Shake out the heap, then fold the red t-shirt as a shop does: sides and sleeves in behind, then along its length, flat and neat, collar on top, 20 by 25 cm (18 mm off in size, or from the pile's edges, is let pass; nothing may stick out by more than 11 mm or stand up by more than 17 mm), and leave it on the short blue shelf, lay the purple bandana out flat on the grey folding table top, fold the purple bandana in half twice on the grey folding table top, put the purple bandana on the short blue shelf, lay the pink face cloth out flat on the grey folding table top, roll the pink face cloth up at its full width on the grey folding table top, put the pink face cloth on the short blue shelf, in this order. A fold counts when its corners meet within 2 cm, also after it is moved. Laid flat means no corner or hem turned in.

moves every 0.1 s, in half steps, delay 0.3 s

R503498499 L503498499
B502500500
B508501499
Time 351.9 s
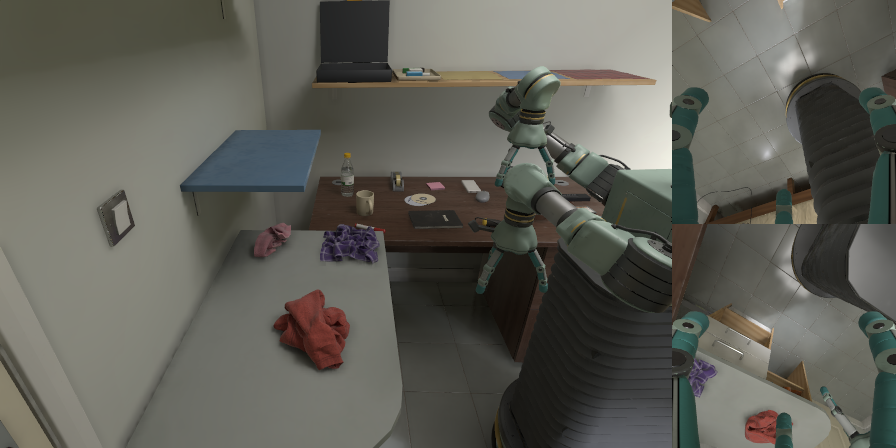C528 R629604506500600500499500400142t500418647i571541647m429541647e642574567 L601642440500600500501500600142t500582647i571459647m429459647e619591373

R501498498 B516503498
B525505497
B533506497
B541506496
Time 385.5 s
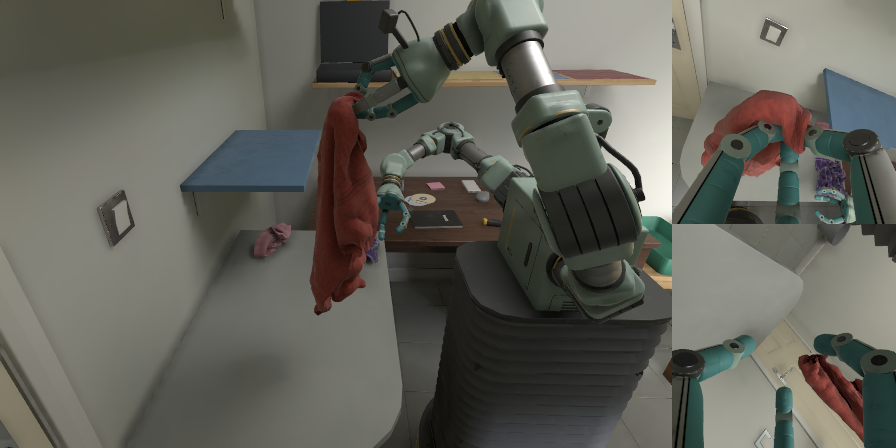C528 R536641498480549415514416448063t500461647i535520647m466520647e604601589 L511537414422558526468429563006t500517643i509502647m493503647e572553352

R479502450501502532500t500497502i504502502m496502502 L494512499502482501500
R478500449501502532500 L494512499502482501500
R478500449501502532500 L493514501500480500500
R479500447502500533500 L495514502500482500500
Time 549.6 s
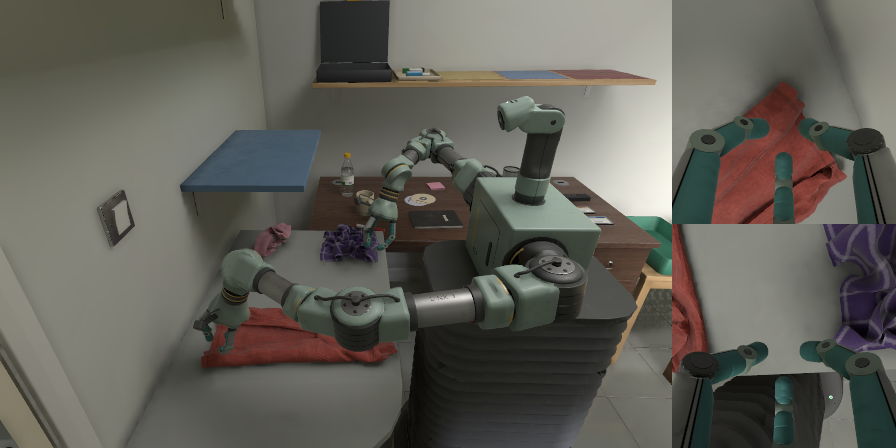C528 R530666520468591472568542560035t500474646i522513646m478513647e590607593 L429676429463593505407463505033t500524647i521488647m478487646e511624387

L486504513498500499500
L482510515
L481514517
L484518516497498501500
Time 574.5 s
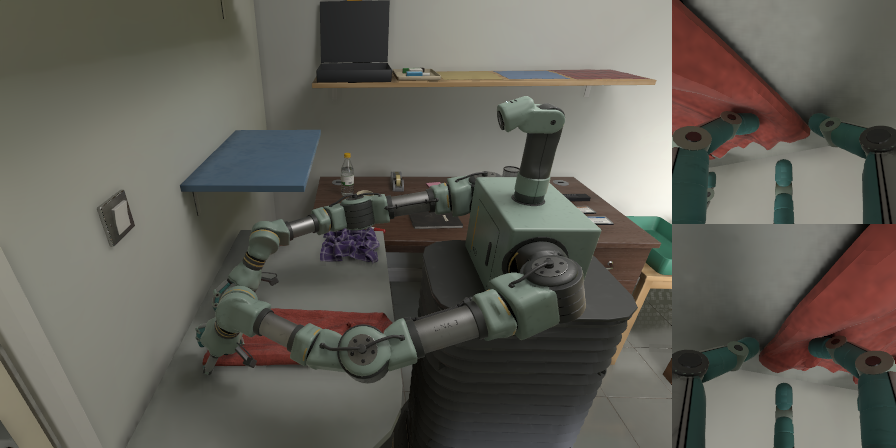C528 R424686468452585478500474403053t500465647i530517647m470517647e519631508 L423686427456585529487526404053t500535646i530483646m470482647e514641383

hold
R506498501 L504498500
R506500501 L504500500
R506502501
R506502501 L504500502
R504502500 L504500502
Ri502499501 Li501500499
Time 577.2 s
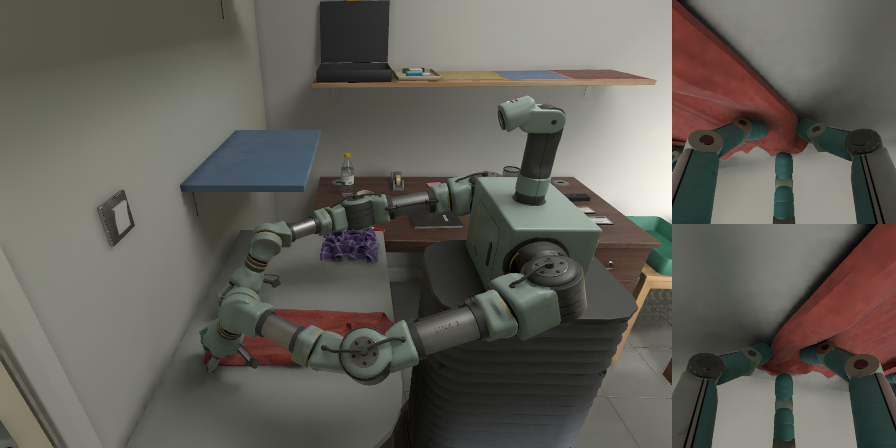C528 R426688467452585477500474403029t500478647i520514646m481511647e519632509 L424688428456585529487526404031t500522646i520487646m479488647e515642382

Rt500505500i497496501m505497500 L504502502t500495500i498504501m504503500
R505504503t500505500m505497500 L504502502t500495500i498504501m504503500
R504504502t500505500i497496500m505497499 L504504502t500495500i498504501m505503500
R504504500t500505500i497496500m506497499 L504504502t500495500i497504500m505503500
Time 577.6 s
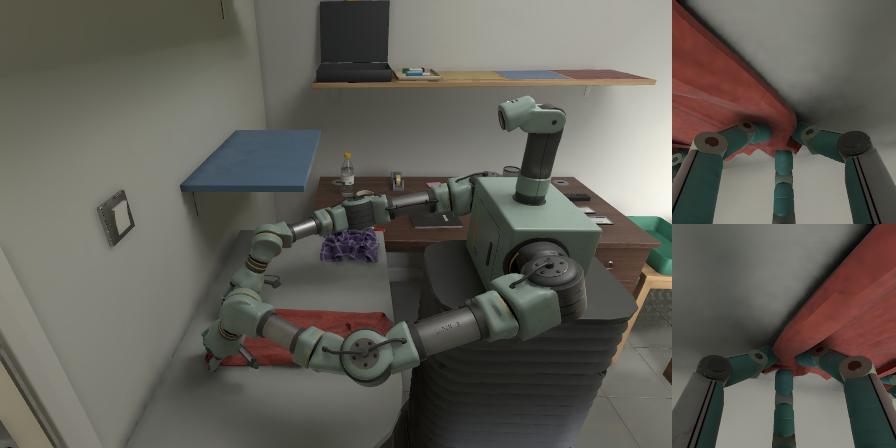C528 R426688467452585477500474403016t500485647i515511646m487507647e519633509 L424688428456585529487526404020t500515646i516488646m484491647e515642382

Rt500506500i497496500m506496499 Lt500495500i497504500m505503500
Rt500506499i497496500m506496499 Lt500495500i497504501m505503500
Rt500504499i497496500 Lt500494499i498505500m506503499
R503504504t500502498i496495500m503497498 L502502501t500493499i497505500m507504499
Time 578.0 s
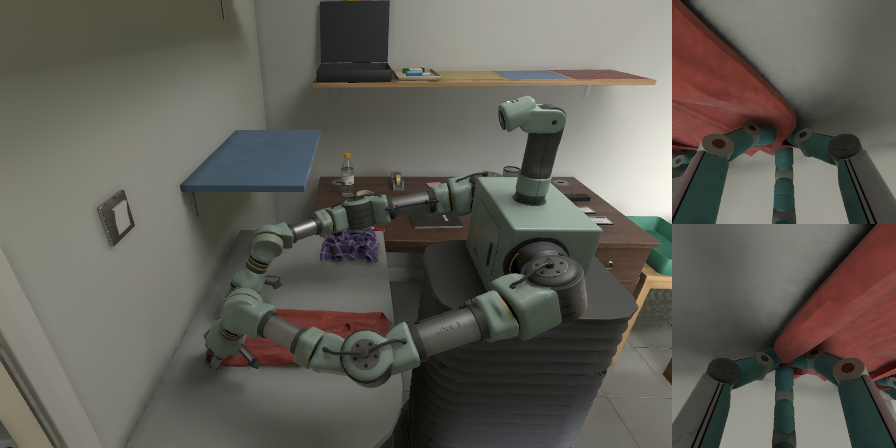C528 R427688467452585477500474403009t500489647i512509646m491506648e519633510 L425688428456585530487526404011t500510647i512490646m488493647e515643382

Rt500509496i495494497m511493494 L502502501t500498498i501503499m508505498
Rt500518490i484488488m522486485 Lt500492496i493508496m511507494
Rt500526484i475483478m531481474 Lt500482489i481514487m522513484
Rt500528482i474482477m533479471 Lt500473484i472520478m531518474
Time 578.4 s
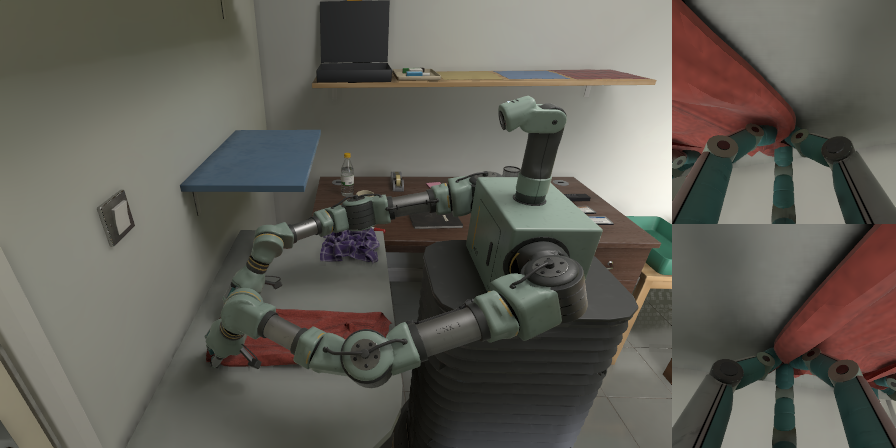C528 R427688466452585477500474403006t500490648i509508647m491506649e519633510 L425688428456585529487526404006t500508648i510491648m491494649e515643382

Lt500472482i470520475m532519471
Lt500473482
Rt500526483
Li471521476
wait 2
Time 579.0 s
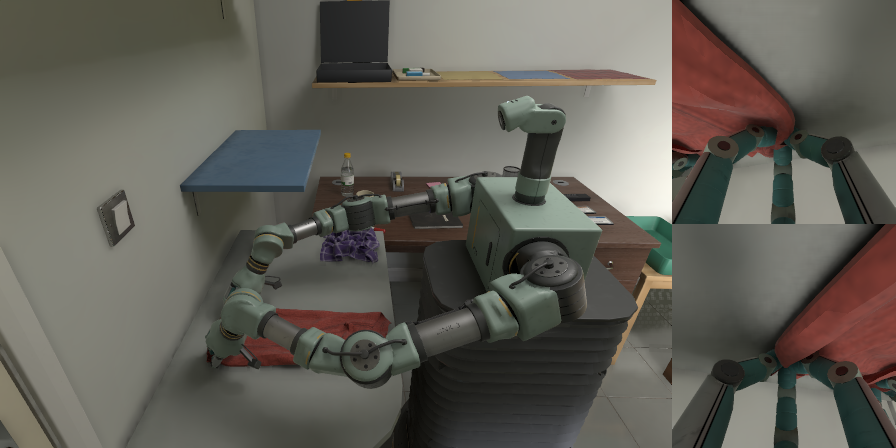C528 R427689467452585477500474403002t500492647i506508645m494507648e519633510 L425689428456585529487526404003t500506647i509491647m492494648e515643381

R506490501497502505500 L504492500503496504500
R511480501492504510500 L507480499507494508500
R518464501488508518500 L513464498512492516500
R525450500483508523500 L520450497518490521500
R532442499482504529500 L525442496519496528500
R536442501485496533500 L532444495518502530500
R538448500489490533500 L534448496514508533500
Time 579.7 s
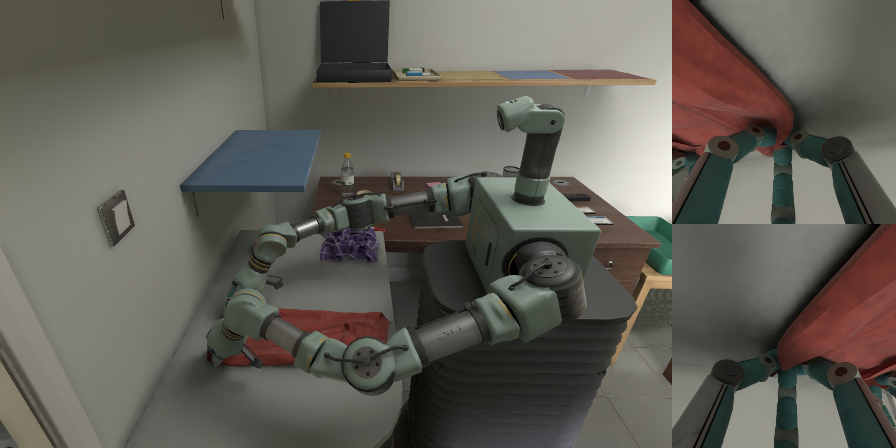C528 R427687467448582476499471404001t500492647i504508644m495507648e520634516 L425687428452582531488529405003t500506647i509491646m492494648e517645378

R538454500491488534500 L538454498512512532500
R535462499494488528500 L535462499511512526500
R530472498495490522500 L530470498509510521500
R521482500497492514500 L521480500506506515500
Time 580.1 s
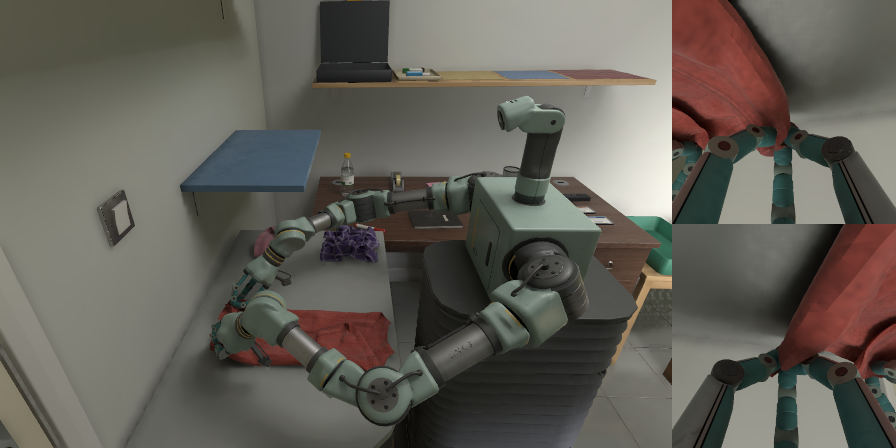C528 R432678467435569469505464407001t500492647i504508645m495507648e524637531 L429678428439570538484536408003t500506647i509491646m492494648e523651366

R511490501
L504496500501502503500
hold
hold
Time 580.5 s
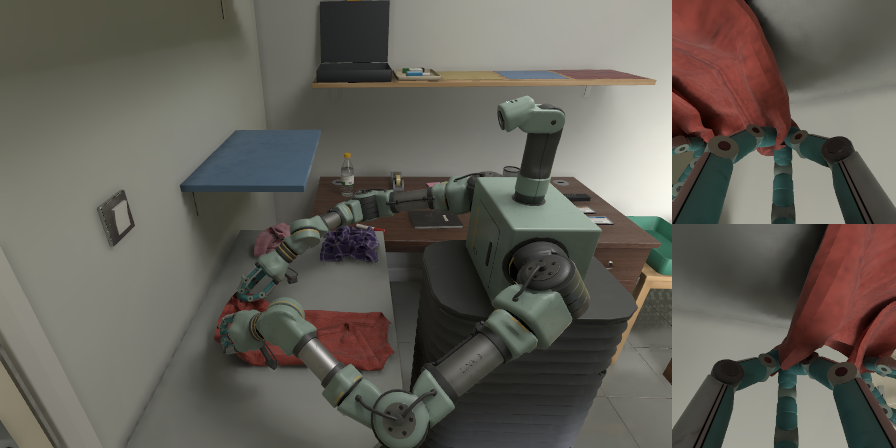C528 R437672466428559464515462409001t500492647i504508644m495507648e528641539 L434672427433559545474538411003t500506647i509491646m492494648e528656359

hold
hold
hold
R500496500
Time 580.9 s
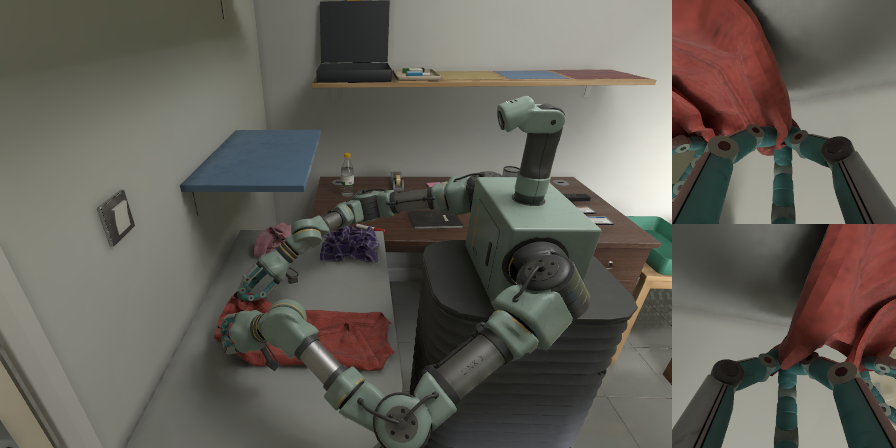C528 R437672466427557462517462409001t500492647i504508644m495507648e529642540 L434672427432558546472538412003t500506647i509491646m492494648e528657359

hold
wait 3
R512490500503496504500 L511488501498504504500
R521482500504492509500 L519478499497510510500
R534468500508484515500 L533466498493518517500
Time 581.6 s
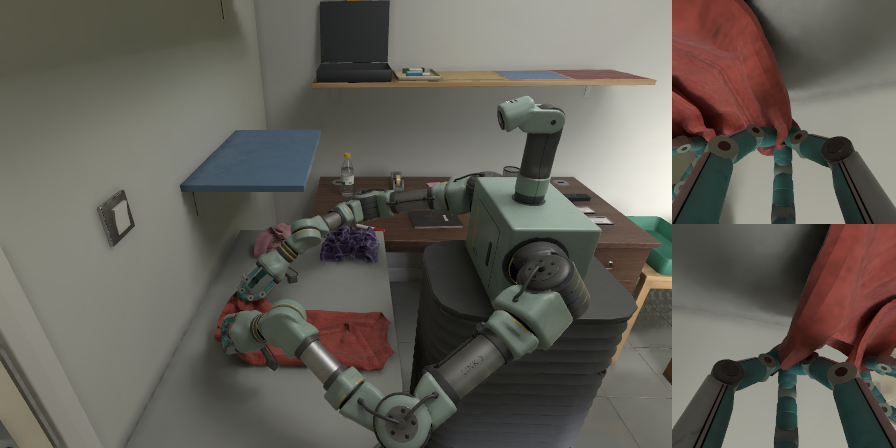C528 R437672466427557462517462409001t500492647i504508644m495507648e528641539 L434672427432558546472538412003t500506647i509491646m492494648e528657359

R543460501509478521500 L543460496492524523500
R551456498512474525500e517484544 L549454495490526526500
R553456499513472526500e519482545 L552454496492528527500
R553458499513472526500 L552458496490528526500
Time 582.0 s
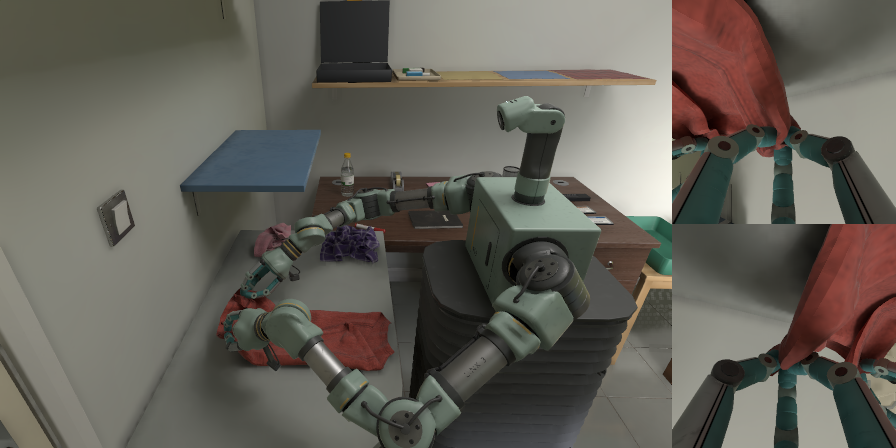C528 R439670466426555461522465409001t500492647i504508644m495507648e530641542 L437669427432556548467535413003t500506647i509491646m492495648e530657357

R556462498514472524500 L554462497490528526500
R556466498514472524500 L554466497488528526500
R556470498517474523500 L554468497487528525500
R553472499521474520500 L552472496481526522500
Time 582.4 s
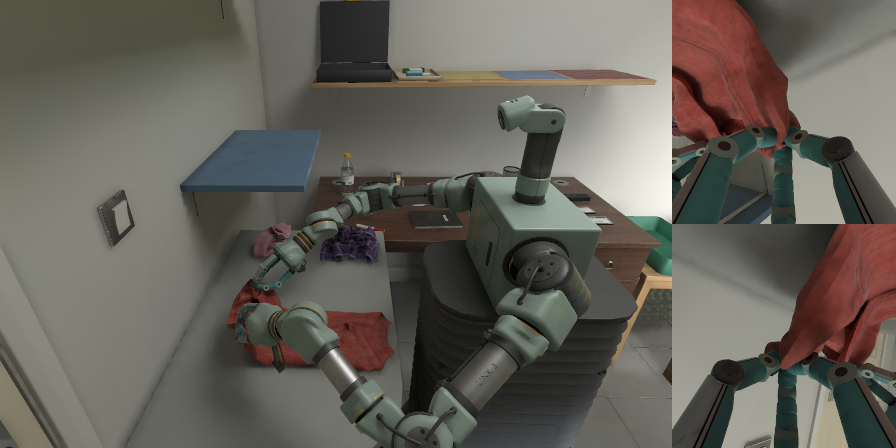C528 R448661465426547452543478412001t500492647i504508644m495507648e533639550 L446661427433547557447522418003t500506647i508491646m492495648e534656349

R551474498525476516500e508460527 L552474496478526520500
R549474497528476515500e504450523 L550476496474524518500
R551476498529476514500e503446520 L551476498473524517500
R551478498528476515500e503450515 L551476498472524519500
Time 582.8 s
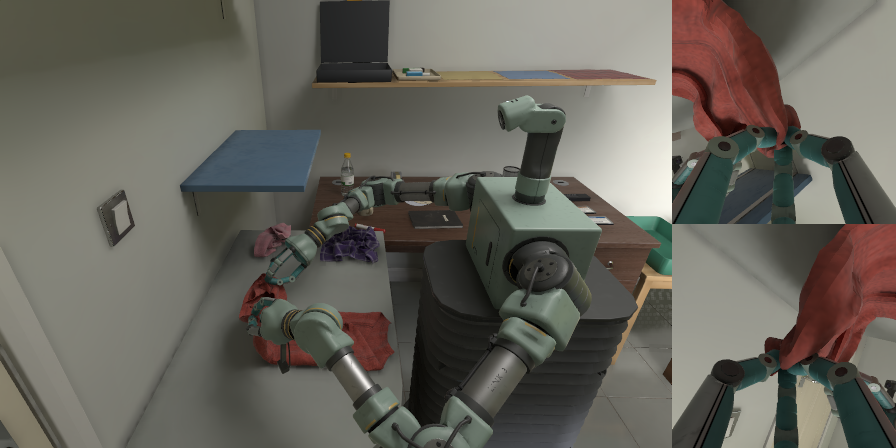C528 R457657465428543446557493418001t500492647i504508644m495507648e537637556 L455656426436543563433507426003t500506647i508491646m492495648e539654342

R553480499529476514500 L553478499473524520500
R554482497528476515500 L554482497474524518500
R554484497528476515500 L554484497474524518500
R552488496528476515500 L552486496474524518500
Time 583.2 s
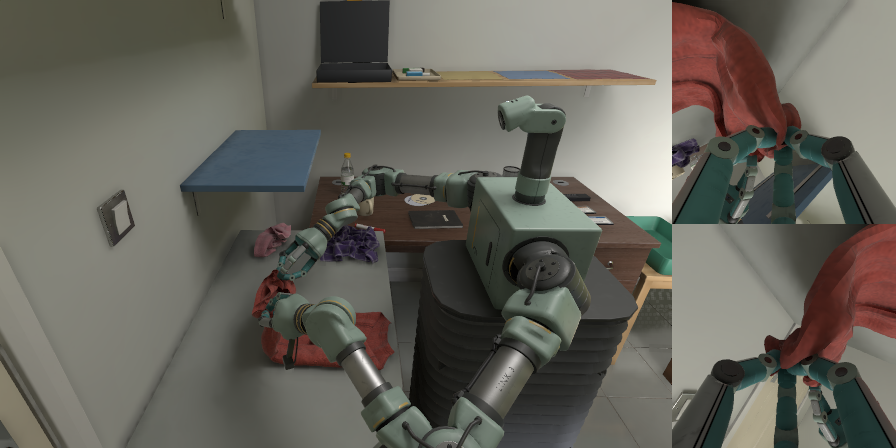C528 R466653464432546443568511427001t500492647i504508644m495507648e538628560 L463653426440547565423488437003t500506647i508490646m492495648e540648336

R549490497527474513500 L551490498474526518500
R547494498526472512500 L545494497475528516500
R542496498524470511500i478481480e508458511 L542498498479530514500e505484491
R541500500521468511500e509460509 L539500499480532512500e506470485
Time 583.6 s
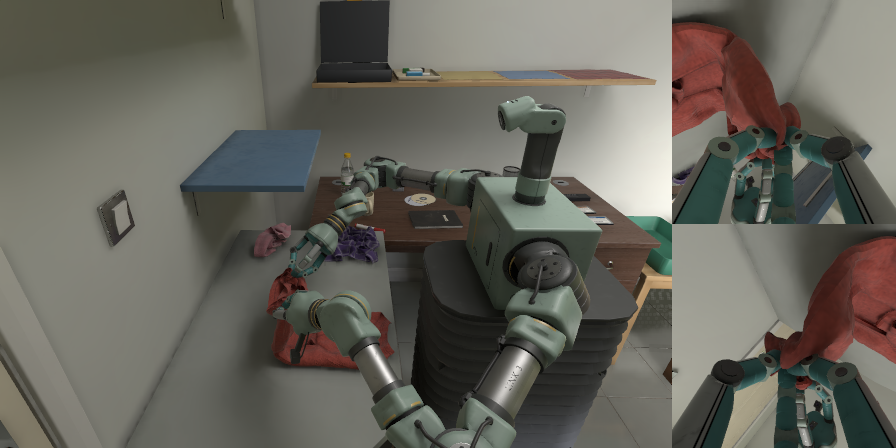C528 R474651464435550442575529441001t500492647i504508644m494507648e539621563 L472651425443550566418471451003t500506647i508490646m492495648e542643331

R538500500521468511500 L539500499480534512500
R538502500519468511500 L538500498480534512500
R539504499520466509500 L538502498482534513500
R539506499520466509500 L539506499482532513500
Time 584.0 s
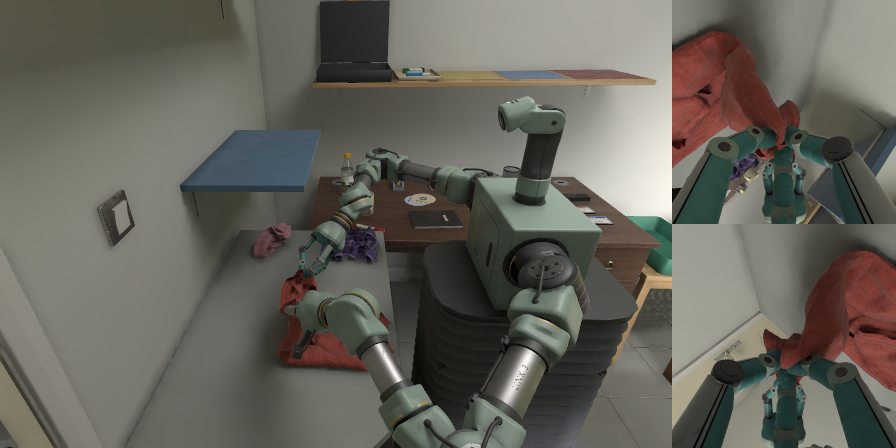C528 R481651463442554439582541459001t500492647i504508644m494507648e540615565 L479651425451554568414459470003t500506647i508490646m492495648e544639328

R538506498522468510500 L539508499482532513500
R539508499521468511500e501460494 L539508499480532512500
R540510497522468510500 L539508499480534512500
R539510499522466510500 L539510499479534514500
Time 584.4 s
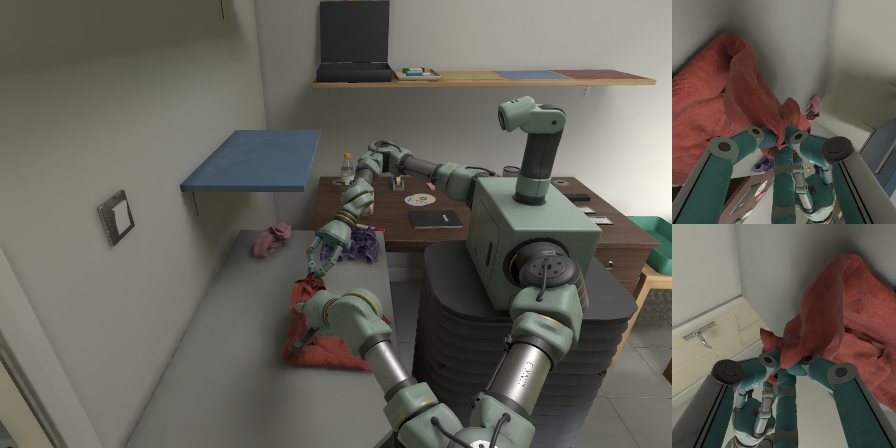C528 R488652463451559435585549481001t500492647i504508644m494507648e542609566 L485652424460559571413450492003t500506647i508490646m492495648e546635325

R540512497520466509500 L539512499479532514500
R539514499519468511500 L539514499482532513500
R539516499519468511500 L537516500482532513500
R533514498518474510500 L532514499484528509500
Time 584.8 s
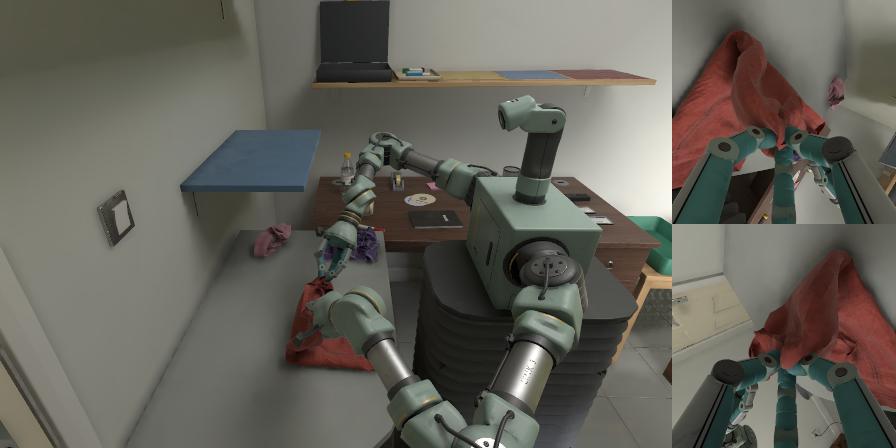C528 R494654463460564435583555504001t500492647i504508644m494507648e542602565 L492654424469564570418444515003t500506647i507490646m492495648e547632324

R526510498514478508500e494478485 L525512500486522508500
R517508498e495484488 L516504500
R509502500 L511502501496506503500
hold
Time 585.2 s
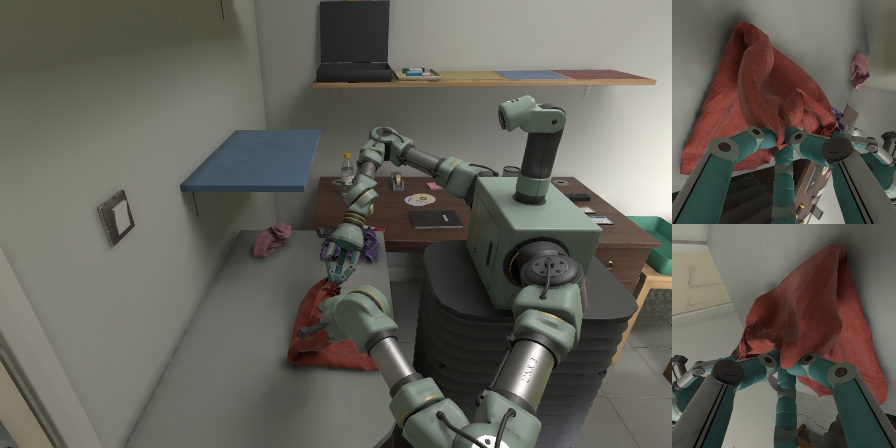C528 R500657462468569436577559524001t500492647i504508644m494507648e542597564 L498657423477570568426442534003t500506647i507490646m492495648e547631324

hold
hold
hold
hold
L499496502
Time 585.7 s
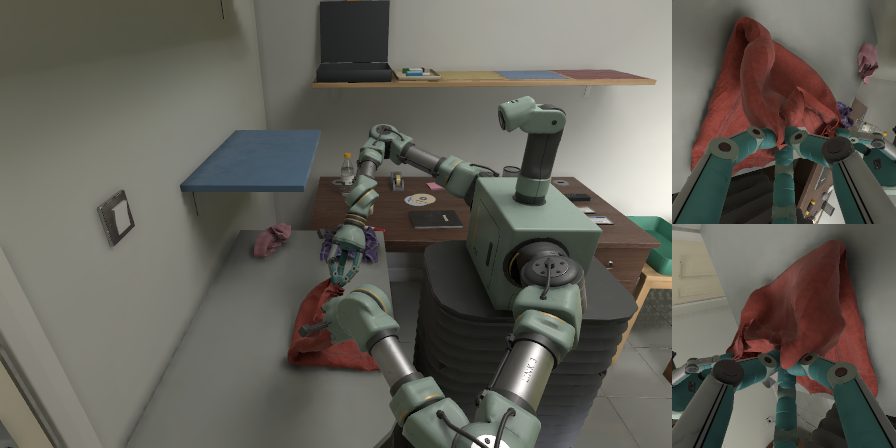C528 R501658462469570436576559528001t500492647i504508644m494507648e542595563 L499658423478571567429441539003t500506647i507490646m492495648e547630324

hold
hold
L502498501
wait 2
R506500501497496501500 L505500498502502501500
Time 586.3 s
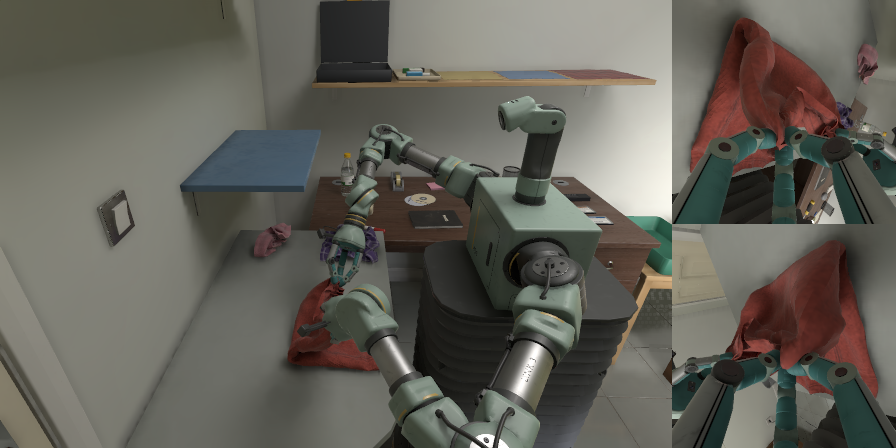C528 R501658462469570436576559528001t500492647i504508644m494507648e542595563 L499658423478571567429441538003t500506647i507490646m492495648e546630324

R511504506496492500500 L509504496504506500500
R516508509491488500500 L514508492510512499500
R521512511488484498500 L517510486513516498500
R522514514485482499500 L520512484515518497500
R522514514484480500500 L520514484517520498500
R522514514484480500500 L522514485517520498500
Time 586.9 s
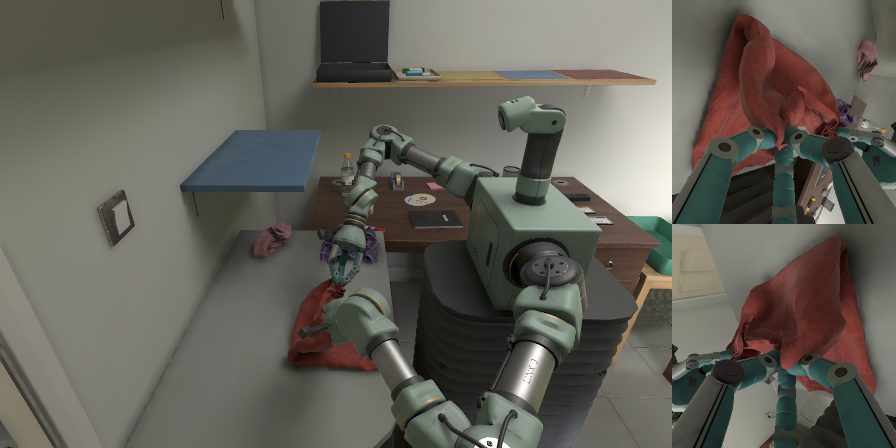C528 R502659463472569433575559530001t500492647i504508644m494507648e543596564 L500659423480569569430441539003t500506647i507490646m492495648e548631323

R522514514484480500500 L520514484517520498500
R522514514484480500500 L521514486517520498500
R523514512484480500500 L519514485515518497500
R521512511487482500500m531479471 L518512487513516498500
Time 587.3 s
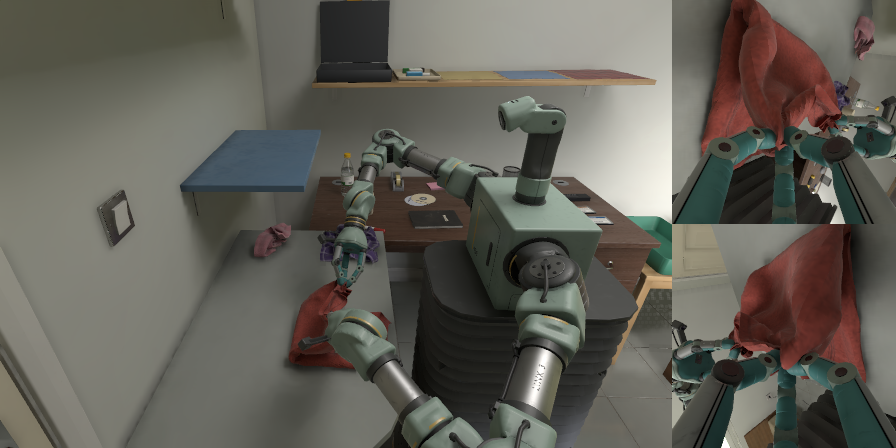C528 R506661464479564426572561532001t500492647i504508644m494507648e546602569 L503661420488564576433439541003t500506647i507490646m492495648e553634320

R518508510488486500500 L515506490510512499500
L510504494507508499500
L505500498
hold
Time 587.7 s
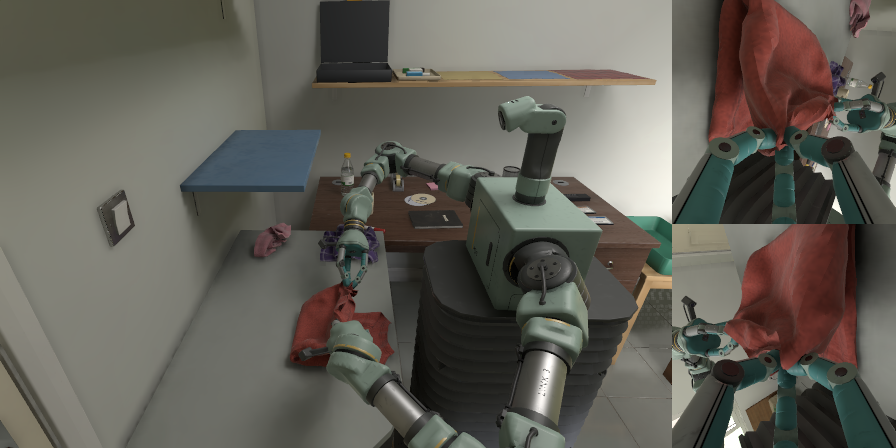C528 R510664466489556418568564534001t500492647i504508644m494507648e550614574 L506664418499555583437435542003t500506647i507490646m492496648e557637319

hold
hold
hold
hold
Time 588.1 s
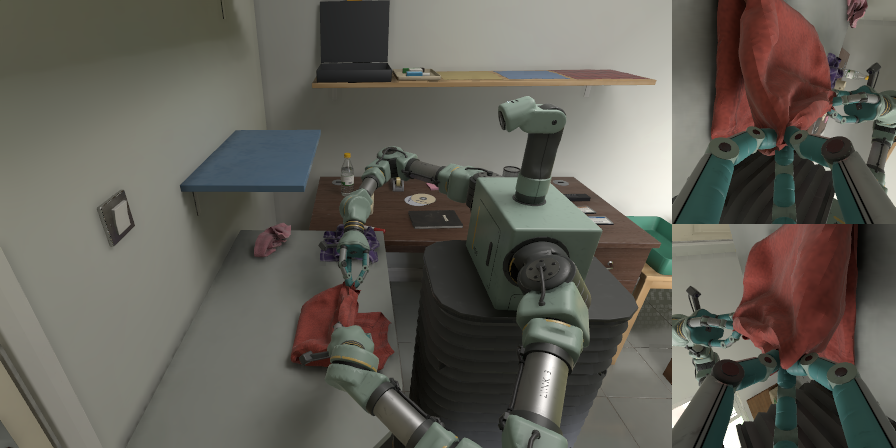C528 R511665467491553416567566535001t500492647i504508644m494507648e552617575 L507665417502553585438434542003t500506647i507490646m492496648e557638318

hold
R504498500
R507500499501496503500 L506502501498504504500
R512504500502494505500 L511506501497508505500
R519510499502488508500 L518510501497512510500
R524516497503484511500 L524514502498516512500
R526518498504482514500 L527518501497518514500
R527520496505482516500 L527520501496518516500
R524520497505482516500 L525520500496518516500
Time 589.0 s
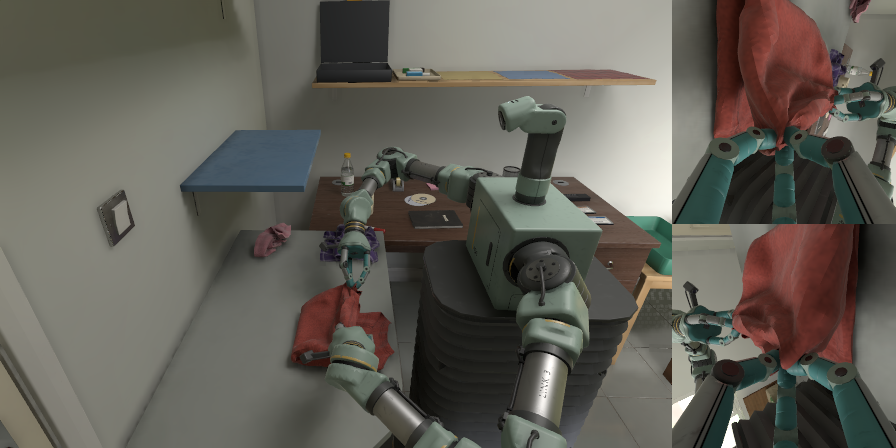C528 R512666467493554416564567537001t500492647i504508644m494507648e552618575 L508666417504554584441433545003t500506647i507490646m492496648e557638319

R524522497505482516500 L525522500496518516500
R523520496504482514500 L525522500496520516500
R523520496504482514500 L522522501497520514500
R520520497504480514500 L521520503497520514500
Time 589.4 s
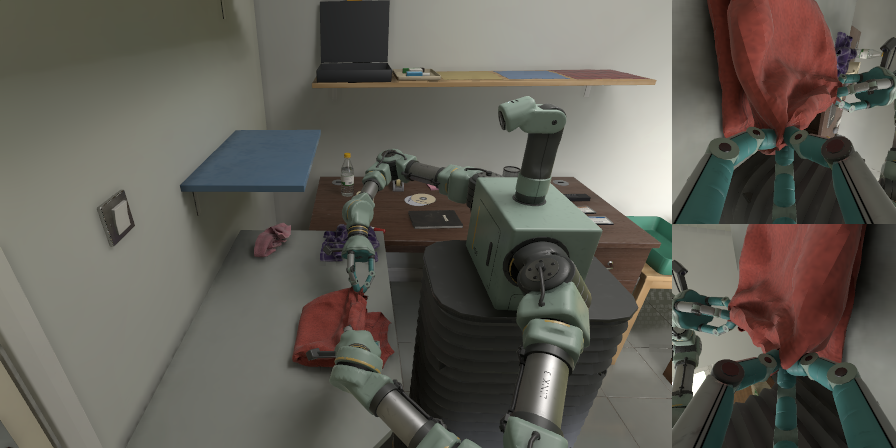C528 R516669466497555417554571545001t500492647i504508644m494507648e552620575 L513669417507556583452429552003t500506647i507490646m492496648e558638318

R520522497506480515500 L520520502497520514500
R520522497505480516500 L519522503499520515500
R518522496503480515500 L517522502499520515500
R518524496503480515500 L517522502499520515500
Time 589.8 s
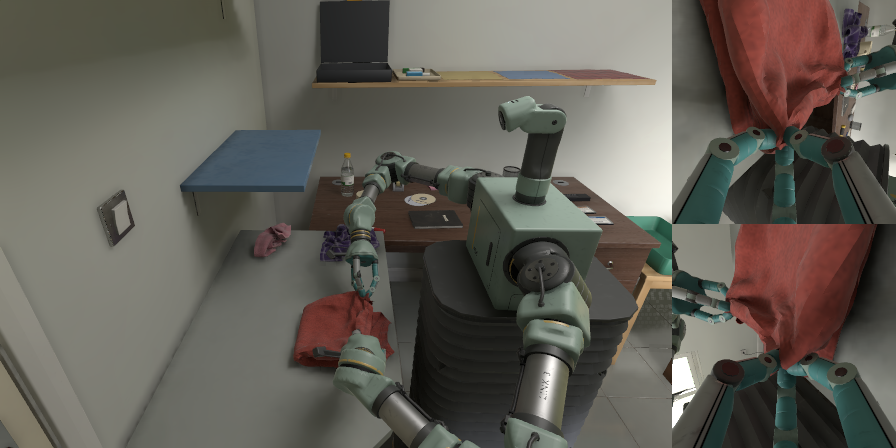C528 R519673466501557418545573551001t500492647i504508644m494507648e551622574 L516673417511558581463427557003t500506647i506490646m492496648e558639319

R515524497504480514500 L517522502497520514500
R513520498503484511500 L514520503498516512500
R510514499502488508500 L511516501497512510500
R507508499502492505500 L506508501499508506500
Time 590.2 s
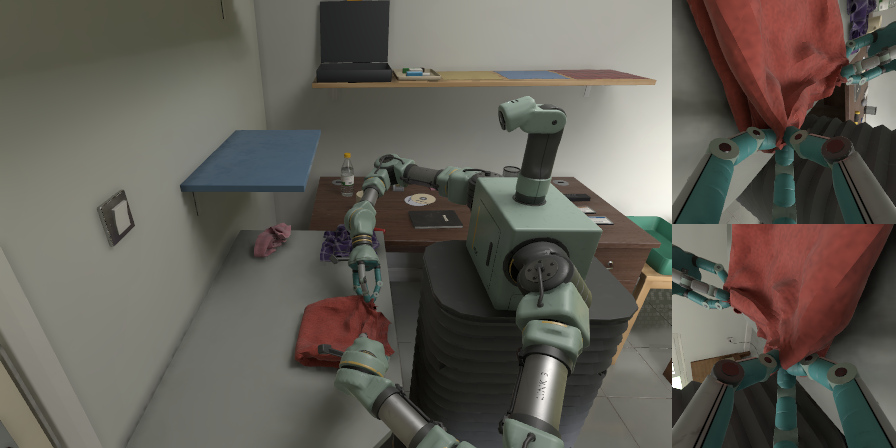C528 R522677465506560420530576558001t500492647i503508644m494507648e550624573 L519677417516560578478425562003t500506647i506490646m492496648e558641319

hold
hold
hold
hold
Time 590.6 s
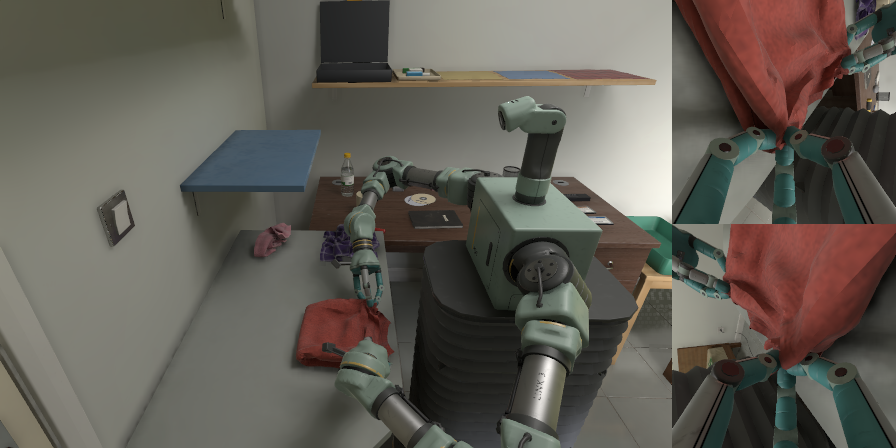C528 R524681465509561421521576562001t500492647i503508644m494507648e549625572 L521681417519562576488424564003t500506647i506490646m492496648e557642320

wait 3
R499502497500498504500 L500502504501502503500
R496506495499496506500 L498506508502504505500
R494510494500494509500 L496510511502506508500
R492512493500494509500 L494512511502506508500
hold
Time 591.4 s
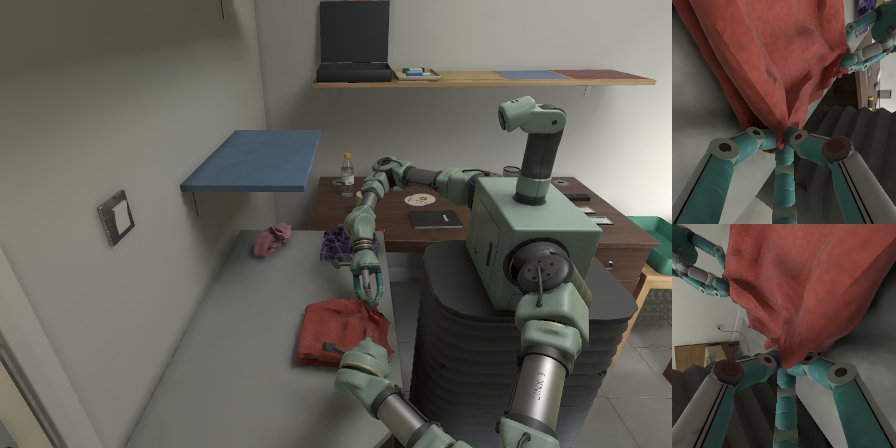C528 R524681465509562422519576562001t500492647i503508644m494507648e548625572 L521681418519562576489424564003t500506647i506490646m492496648e557642320

hold
R501498498499500502500 L501498503501500503500
R503498499
hold
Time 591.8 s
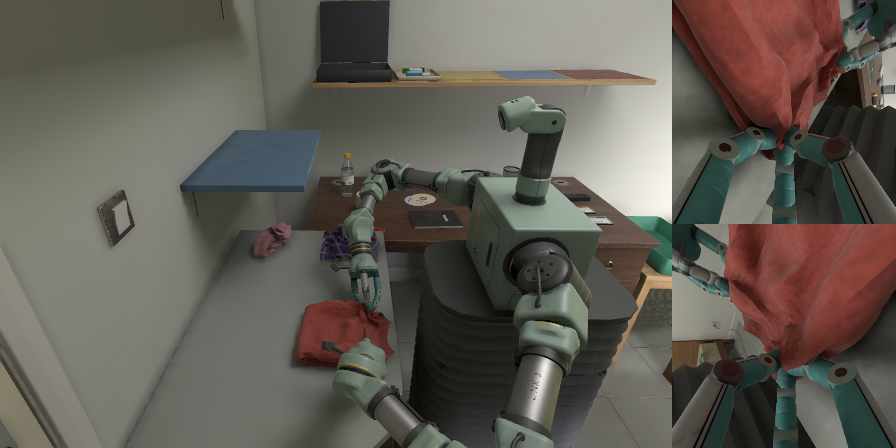C528 R523683464509562422514577562001t500492647i503508644m494507648e547627571 L520683419519562576494423564003t500506647i506490646m492496648e556643321

hold
Rt500524484i479484481m529480473 Lt500475484i475521479m531517474
Rt500513491i489490491m517487485 Lt500488491i486515488m519510485
Rt500496497i505499499m498498495 Lt500505497i503505497m501500495
Rt500488500i513504503m489504499 Lt500513499i511500500m491494498
Rt500487501i515505504m487505500 Lt500514500i513499501m490492499
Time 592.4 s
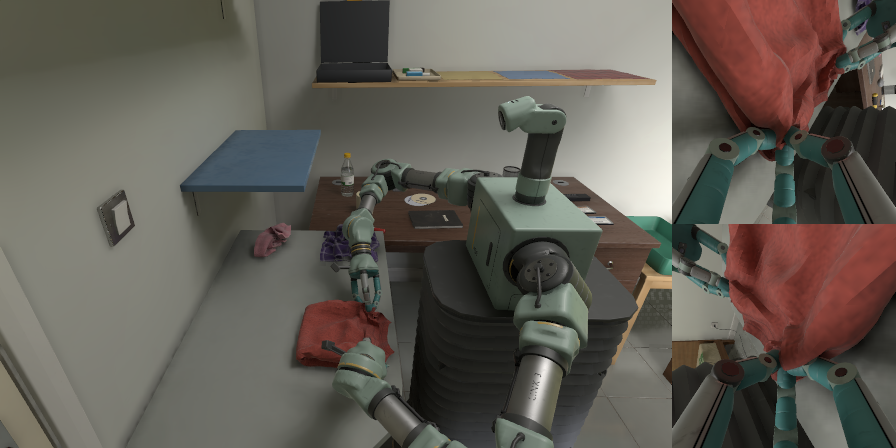C528 R523683464508562422514577562001t500492647i503508644m494507648e547627571 L520683419518562577495423563003t500506647i506490646m491496648e556644321

Rt500490501i512503503 Lt500511501i511497502
Rt500497500i505500501m495502500 Lt500503501i504498502m496497501
Rm499501500 Lt500501501i501499501
Rt500501500 Lt500496499i495502499m504502499
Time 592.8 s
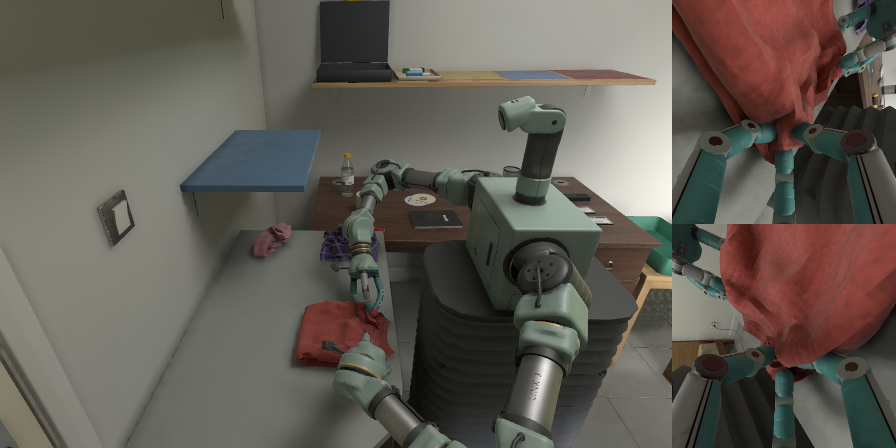C528 R523683464508562422513577562022t500480647i515511646m484509646e547627571 L520683419518562577495423563022t500520646i516491646m484491646e556644321

Rt500501500 Lt500492497i490505496m509505496
Lt500492497i490505496m509506496
Lt500496499i496503498m505503498
Lt500500501i500500501m500500501
Lt500502501i502499501m498499502
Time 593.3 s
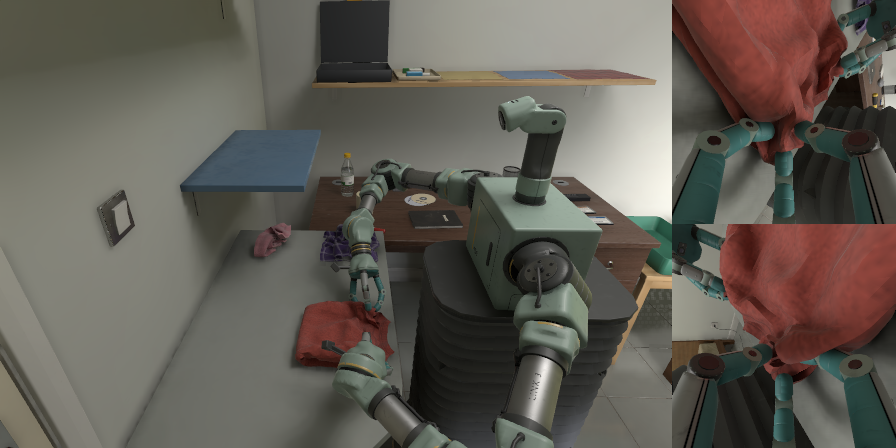C528 R523683464508562422513577562026t500479647i518511647m482511646e547627571 L520683419518562577495423563019t500518646i515491645m485491645e556644321

Li502498502m498499502
Lt500501501i502499501
Li502499501m498499501
Lt500501501
Lt500504501i505497501m495497501
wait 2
R501494510t500498500i502501500m499501500 L500494491t500503500i504498501m497498501
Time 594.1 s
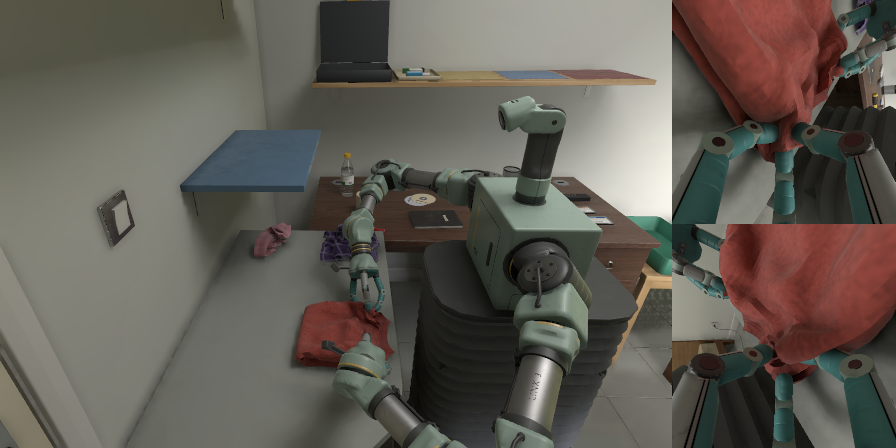C528 R523683464508562422513577562026t500479647i518511647m482511646e547627571 L520683419518562577495423563015t500517646i513492645m487492645e556644321

R502488522 L498490478
R500482538 L495484463t500502500i502499500m498499500
R500476550m499500500 L494478453500502500500
R497474555e534482530 L494474449
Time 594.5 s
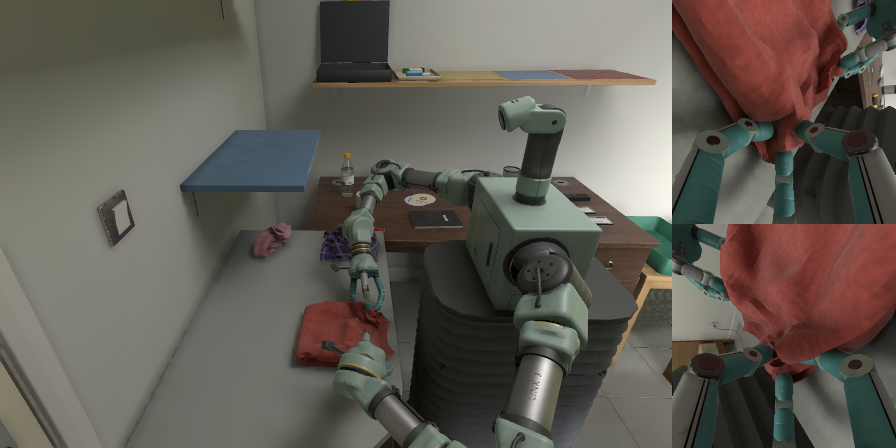C528 R523683464508562422513577562026t500479647i518511647m482511646e547627571 L520683419518562577495423563024t500520647i517490646m482490646e556644321

R498472558502498501500e536480531 L494472449
R496472557e533480527 L492472452498500499500
R496472557503498499500 L493472455
R496470557503498499500 L492472457497500501500
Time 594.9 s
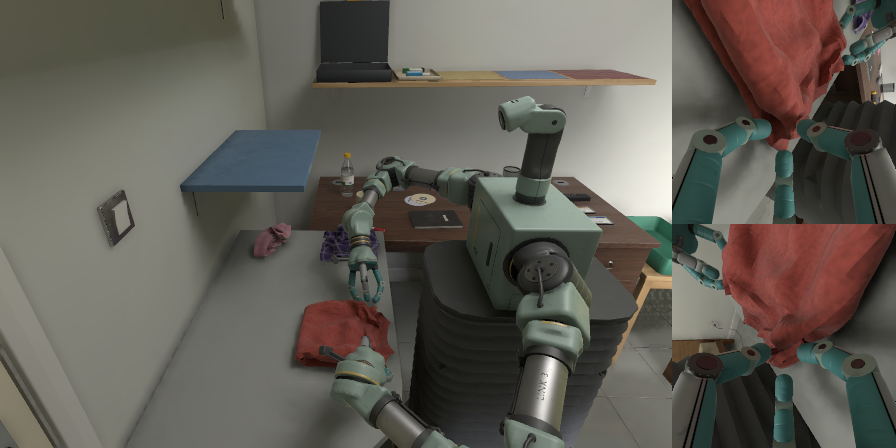C528 R522680471508562422514577562029t500477647i520512647m481511646e553625576 L518680412519562577495423563029t500522647i519489646m480489646e559640319

R494468556503498499500 L493470459497500501500
R494468556503498499500 L493468459
R493468555503498499500 L492468461496500500500
R495472547503496499500 L493470467
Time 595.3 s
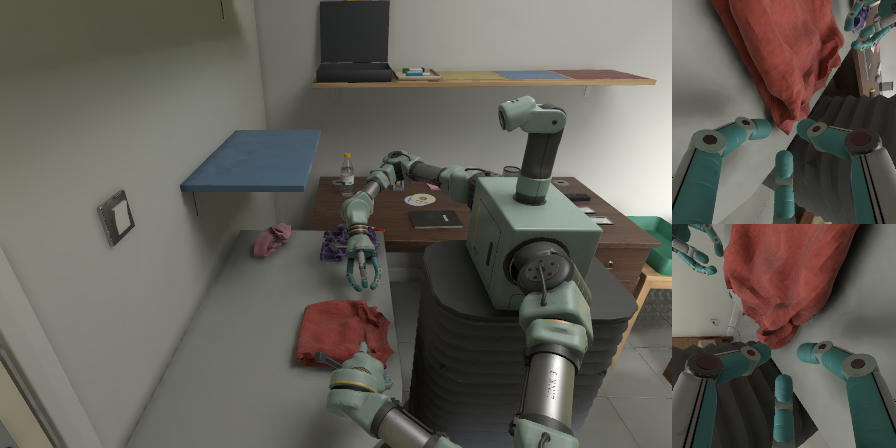C528 R522676480509562422513577563029t500477647i520512647m480511646e559622580 L517677405519562576495423564029t500522647i519489646m480489646e562636316

R496478537 L496476475
R498486520 L499484486
R500492509
L501496498
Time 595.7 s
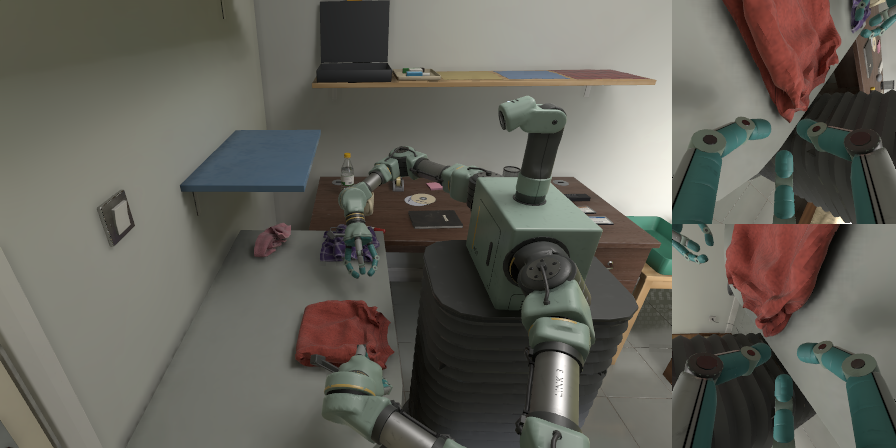C528 R520671490510564424512575565029t500477647i520512647m480511646e564619583 L515671397519564575495425565029t500522647i519489646m480489646e563633314

R502498501
hold
hold
hold
hold
